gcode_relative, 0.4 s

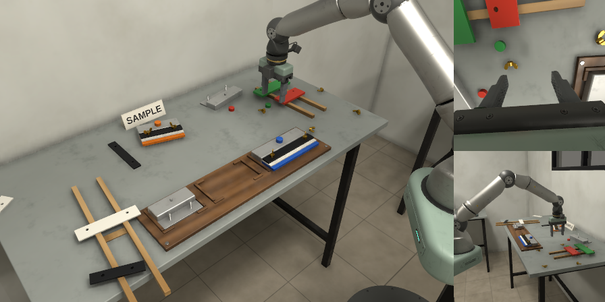R 527 -393 91, 1 0 -100, -78 62 0, 68. Camera 481 813 768, 13 -78 -61, -99 -17 0

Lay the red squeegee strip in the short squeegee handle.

G91 G1 X-41.4 Y-93.2 Z-0.6 A-0.3 B0.1 C0.6 S68.5
